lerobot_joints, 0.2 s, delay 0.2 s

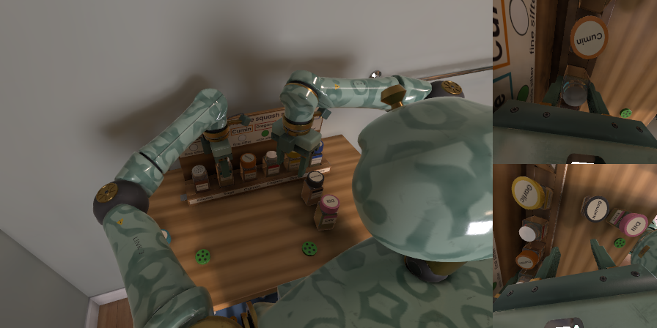R joints 118 17 -89 95 -114 115 -79, 485 -29 145, 0 1 -100, -87 -49 0, 58. L joints 101 27 -76 81 131 -124 7, 586 134 93, 0 -7 -100, -100 1 0, 43. Torso joints 219. Base. Camera 60 209 609, 70 -19 -69, -28 -96 -2
{"right_j1.pos": 118.3, "right_j2.pos": 17.2, "right_j3.pos": -88.6, "right_j4.pos": 95.3, "right_j5.pos": -113.7, "right_j6.pos": 115.1, "right_j7.pos": -79.1, "right_grip.pos": 53, "left_j1.pos": 100.9, "left_j2.pos": 26.7, "left_j3.pos": -75.6, "left_j4.pos": 81.1, "left_j5.pos": 131.1, "left_j6.pos": -123.8, "left_j7.pos": 6.8, "left_grip.pos": 39, "t1.pos": 219.2, "forward.pos": 0.0, "left.pos": 0.0, "turn_left.pos": 0.0}

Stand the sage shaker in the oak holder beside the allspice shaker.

{"right_j1.pos": 118.3, "right_j2.pos": 17.2, "right_j3.pos": -88.6, "right_j4.pos": 95.3, "right_j5.pos": -113.7, "right_j6.pos": 115.1, "right_j7.pos": -79.1, "right_grip.pos": 53, "left_j1.pos": 98.4, "left_j2.pos": 27.0, "left_j3.pos": -75.4, "left_j4.pos": 81.9, "left_j5.pos": 128.1, "left_j6.pos": -122.0, "left_j7.pos": 5.6, "left_grip.pos": 32, "t1.pos": 219.2, "forward.pos": 0.0, "left.pos": 0.0, "turn_left.pos": 0.0}
